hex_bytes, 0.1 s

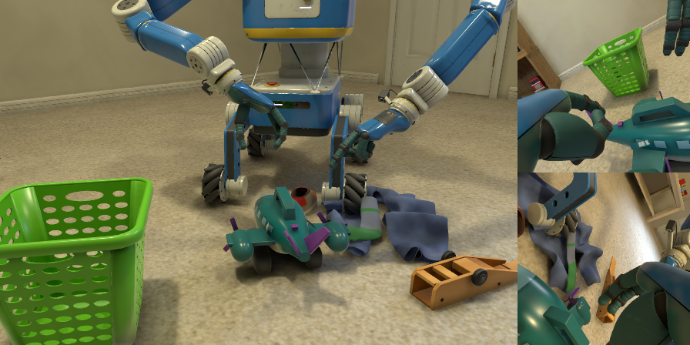R -1 263 963, 6 93 -37, 99 0 16, 62, tips 15 9 125, 21 86 126, 4 85 125. L 203 301 899, -33 94 6, 71 21 67, 0, tips 33 -78 94, 29 -110 121, 5 -40 64. Camera 527, -1 33 95, 100 2 0

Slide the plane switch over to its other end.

8017FA7F3800800800493800800800800800800800800800800800800800800800FFF800800800800800800800800800
